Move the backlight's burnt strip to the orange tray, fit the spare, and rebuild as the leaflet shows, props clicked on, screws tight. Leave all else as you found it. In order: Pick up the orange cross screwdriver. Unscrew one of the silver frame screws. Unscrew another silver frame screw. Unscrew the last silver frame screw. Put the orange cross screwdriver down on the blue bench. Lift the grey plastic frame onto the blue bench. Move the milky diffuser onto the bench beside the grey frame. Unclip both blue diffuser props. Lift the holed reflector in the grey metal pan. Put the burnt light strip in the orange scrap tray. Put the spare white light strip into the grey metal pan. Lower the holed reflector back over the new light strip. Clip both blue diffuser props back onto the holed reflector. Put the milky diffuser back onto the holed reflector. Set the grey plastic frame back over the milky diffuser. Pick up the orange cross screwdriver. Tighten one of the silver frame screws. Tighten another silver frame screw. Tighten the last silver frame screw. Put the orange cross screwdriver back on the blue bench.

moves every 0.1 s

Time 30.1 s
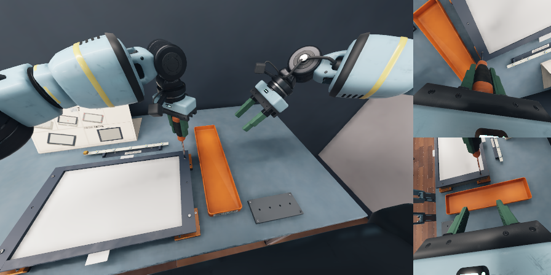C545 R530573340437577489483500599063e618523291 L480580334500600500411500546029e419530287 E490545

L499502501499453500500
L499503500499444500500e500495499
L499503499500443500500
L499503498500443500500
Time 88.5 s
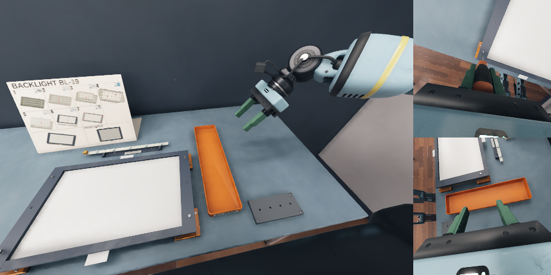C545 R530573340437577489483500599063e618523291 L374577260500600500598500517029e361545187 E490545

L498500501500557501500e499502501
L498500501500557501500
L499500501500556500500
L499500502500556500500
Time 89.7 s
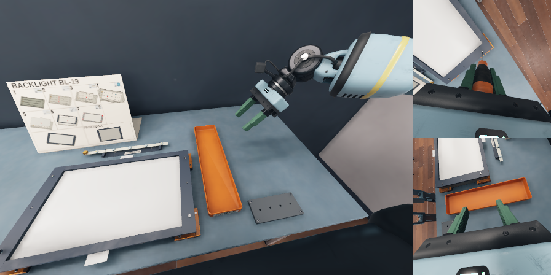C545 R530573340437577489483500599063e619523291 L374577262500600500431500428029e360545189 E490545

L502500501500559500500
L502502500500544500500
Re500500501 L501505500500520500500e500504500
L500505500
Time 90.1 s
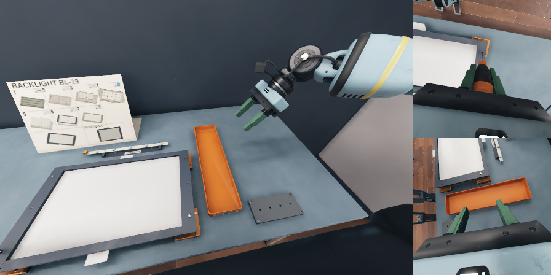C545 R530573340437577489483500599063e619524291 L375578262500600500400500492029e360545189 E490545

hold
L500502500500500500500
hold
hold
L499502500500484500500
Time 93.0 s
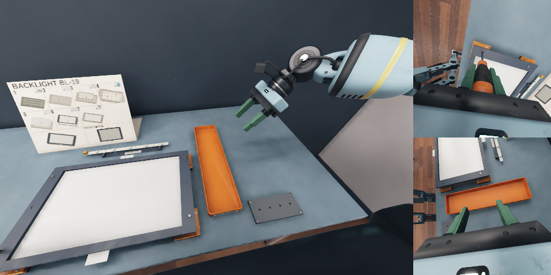C545 R530573340437577489483500599063e619524291 L375578261500600500474500596029e360545188 E490545

L500493498500518501500
L499496498500543500500
L499499498499554500500e499502500
Re499497500 L499500499499556500500
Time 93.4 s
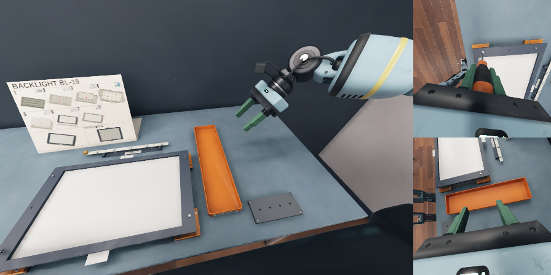C545 R530573340437577489483500599063e619524291 L375576260500600500524500597029e360545188 E490545

L499500499500557500500e499502500
L498500499500556500500
L498501499500557501500
L498500500500557501500
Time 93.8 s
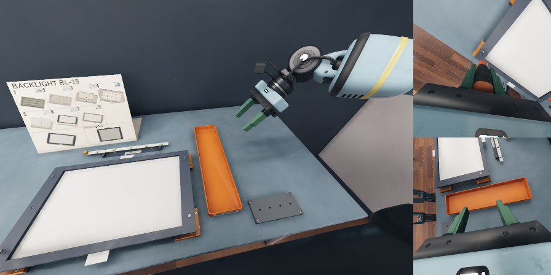C545 R530573340437577489483500599063e619523291 L374576260500600500589500545029e360545188 E490545

L498500500500556500500
L498500500500556500500e499502500
L498500501500557500500
L498500502500557501500
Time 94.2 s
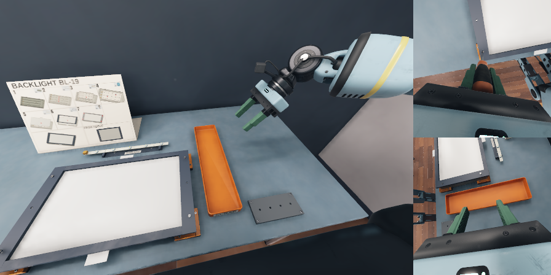C545 R530573340437577489483500599063e619523291 L374576260500600500593500463029e361545188 E490545

L499500502500556501500
L499501502500556500500
L500501502500557500500e499502502
L500500502500559501500
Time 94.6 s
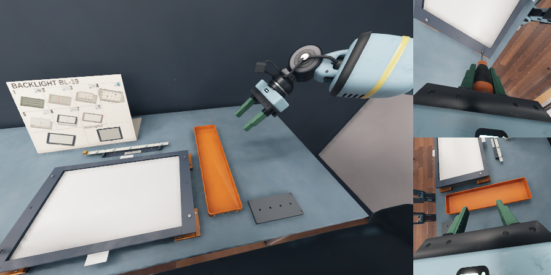C545 R530572339437577489483500599063e619523290 L373576261500600500533500406029e360545188 E490545

L500500502500559501500
L501500502500559500500
L502500501500559500500
L502500501500560500500
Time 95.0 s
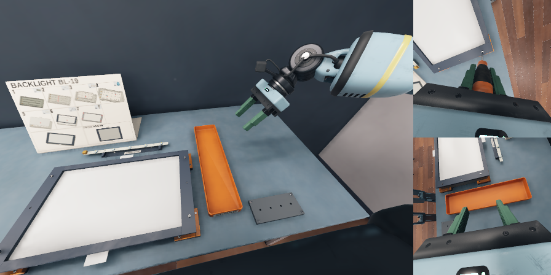C545 R530572339437577489483500599063e619523290 L374576261500600500448500415029e360544189 E490545

L502500501500560501500
Re500500501 L502500501500559501500e499503502
L502501500500552500500
L501504500500530500500
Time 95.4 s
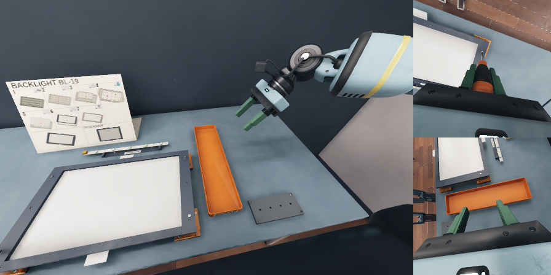C545 R530572339437577489483500599063e619523290 L374577262500600500401500484029e360545190 E490545

L500507499
L500504500500501500500
hold
hold
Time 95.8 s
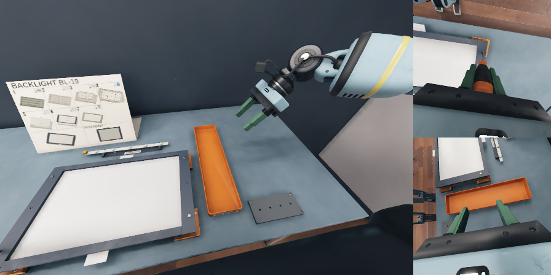C545 R530572340437576489483500599063e619524291 L374578262500600500400500493029e360545189 E490545

L499502500500475500500
L498501500500450500500
L498501500500440499500
L498501499500439499500
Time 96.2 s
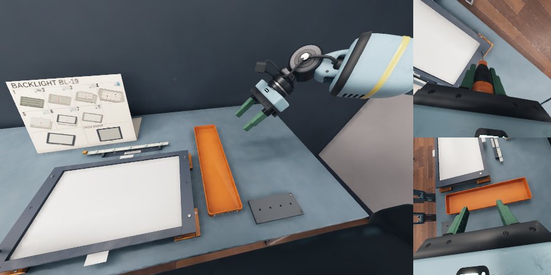C545 R530572339437576489483500599063e619524291 L374578262500600500414500448029e360545189 E490545

Re500500501 L498501499500440500500e500503499
Re499497500 L498501499500440500500
L499501499500440500500
L499501498500441500500
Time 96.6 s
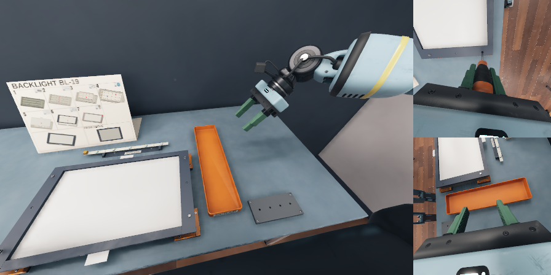C545 R530573340437577489483500599063e618523291 L373578261500600500499500400029e360546189 E490545

L499501498501442500500
L500501498500442500500
Re501500500 L500501499500443501500e500503499
L501501499500443501500
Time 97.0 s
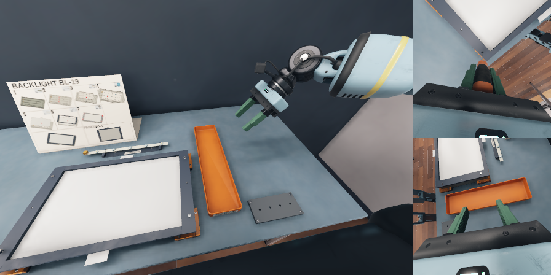C545 R530573340437576489483500599063e618523291 L373578260501600500568499427029e360546188 E490545

L500501499500443500500
L500501499500444500500
L501501499500443501500
L501501500500443501500
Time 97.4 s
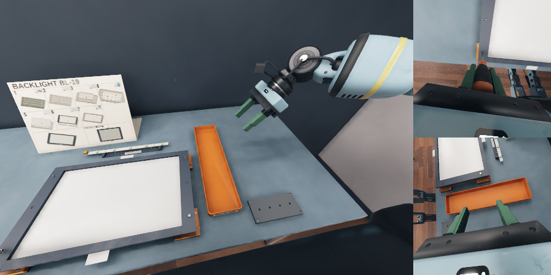C545 R530573340437576489483500599063e618524291 L374579260501600500599499514029e361546187 E490545

L501501500500443501500e499501501
L501501500500443500500
L501501501500444500500
L501501501499444500500
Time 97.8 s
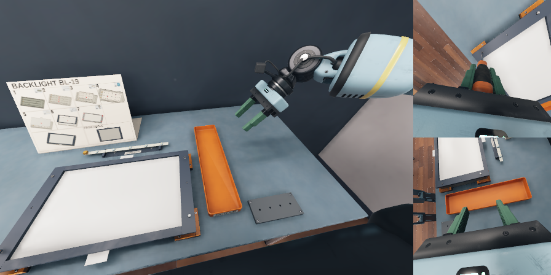C545 R530573340437577489483500599063e619524291 L375578260501600501555499584029e361545187 E490545

L500501501499443500500
L500501501499443500500e499501503
L500500501499452500500
L500495500499474501500
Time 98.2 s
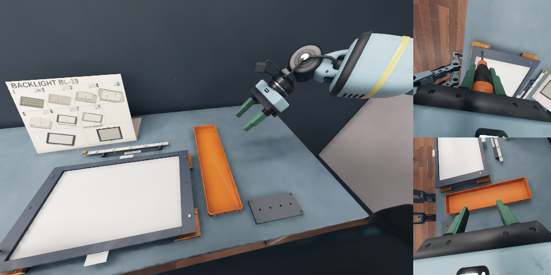C545 R530572339437577489483500599063e619523290 L375578261500600500478500597029e360544188 E490545

L500492499500501501500
L500494499500530500500
L500497498499549500500
L499499498499556500500
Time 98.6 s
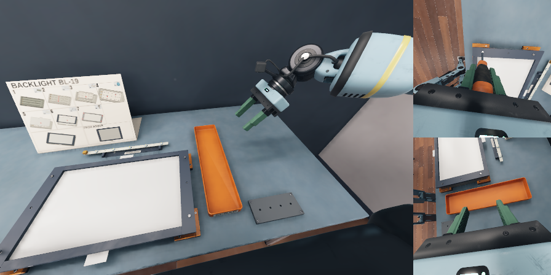C545 R530572339437576489483500599063e619523290 L375575260500600500512500599029e360544189 E490545

Re500500501 L498500499500557500500e500503499
L498500499500557500500
L498500499500556500500
L498501499500556501500
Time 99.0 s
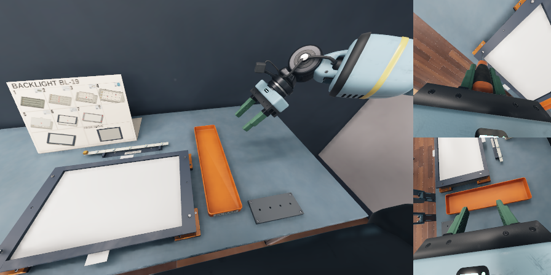C545 R530573340437577489483500599063e619524291 L375576260500600500582500557029e360545188 E490545

L498500500500557501500
L498500501500557500500e499502501
Re499497500 L498500501500557500500
L499500501500557500500e499501501
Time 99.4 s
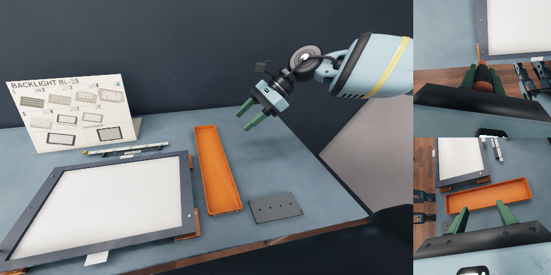C545 R531573340437577489483500599063e619524291 L374576260500600500597500475029e361545188 E490545

L499500501500556501500
L499501502500556501500
L499500502500557500500
L500500502500558500500
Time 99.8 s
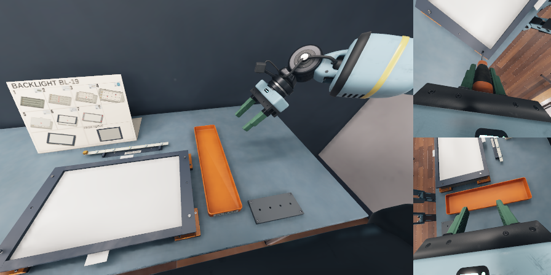C545 R530572340437577489483500599063e619523291 L373576261500600500545500411029e360545188 E490545

Re500500501 L500500502500558501500e499502503
L501500502500559501500
L501500502500559500500
L502501501500559500500
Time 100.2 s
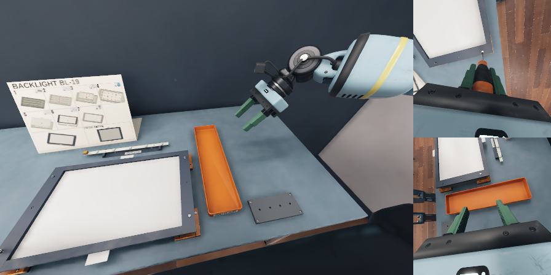C545 R530573340437577489483500599063e619524291 L373577262500600500459500409029e360545190 E490545

L502500501500560500500
L502500501500560501500
L502500501500559500500e499502502
L502502500500544500500
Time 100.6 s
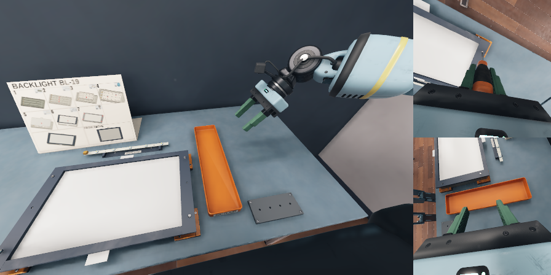C545 R530573340437577489483500599063e619524291 L374577262500600500403500475029e360545190 E490545

L501505500500520500500
L500505500
hold
hold
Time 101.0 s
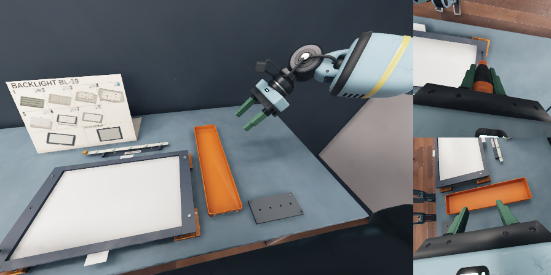C545 R530572339437576489483500599063e619523291 L375578262500600500400500493029e360545189 E490545

L499502500500476500500
L498502500500451500500
L497502500500441499500
L497502499500441499500
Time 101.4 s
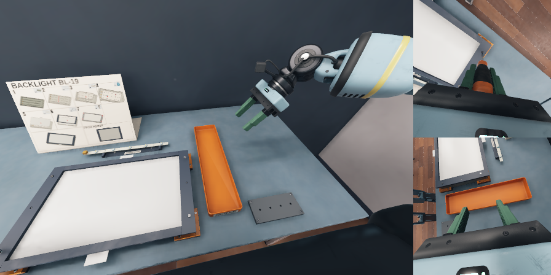C545 R530572339437576489483500599063e619523291 L374578262500600500420500440029e360545189 E490545

Re500500501 L498502499500441500500e500503499
L499502499500441500500
L499502499500441500500
L499502498500441500500
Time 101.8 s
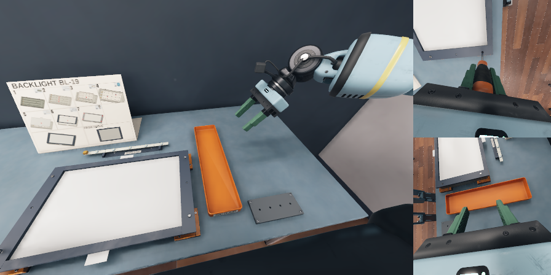C545 R530573340437577489483500599063e619524291 L373578261500600499495499400029e360545189 E490545

L499502498501440500500
L499502498501440500500e500502497
Re499497500 L500502499500441500500
L500502499500441500500
